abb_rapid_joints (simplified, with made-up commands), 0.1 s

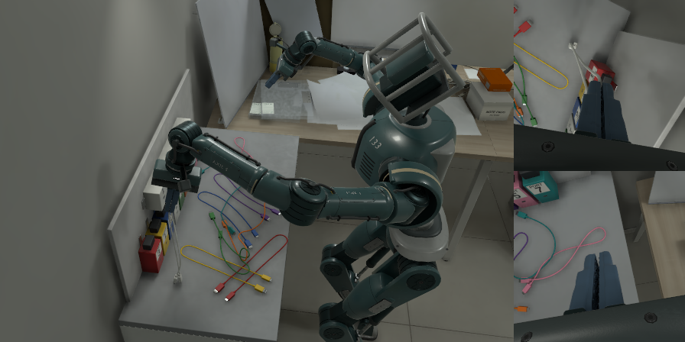R joints 36 79 -11 116 76 -86 27, 461 -408 263, 57 0 -82, 1 -100 0, 3. L joints 113 32 -99 54 92 -94 119, 628 313 316, 23 14 -96, 96 14 25, 1. Torso joints 384. Base. Camera 313 1136 1175, 9 -75 -65, -99 -13 2
T_ROB_R: MoveAbsJ [36.0,78.8,-11.2,116.3,75.6,-85.9,27.4], v10, fine, tool0;
T_ROB_R: g_MoveTo 2.9;
T_ROB_L: MoveAbsJ [112.7,32.0,-99.3,54.1,91.5,-94.0,119.4], v10, fine, tool0;
T_ROB_L: g_MoveTo 0.7;
Set_torso [383.6];
Set_base [0.0,0.0,0.0];

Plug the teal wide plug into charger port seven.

T_ROB_R: MoveAbsJ [36.0,78.7,-11.3,116.4,75.5,-85.9,27.5], v10, fine, tool0;
T_ROB_R: g_MoveTo 6.5;
T_ROB_L: MoveAbsJ [113.4,36.1,-98.8,62.5,91.4,-94.6,123.6], v400, fine, tool0;
T_ROB_L: g_MoveTo 0.0;
Set_base [-0.2,-0.2,0.0];
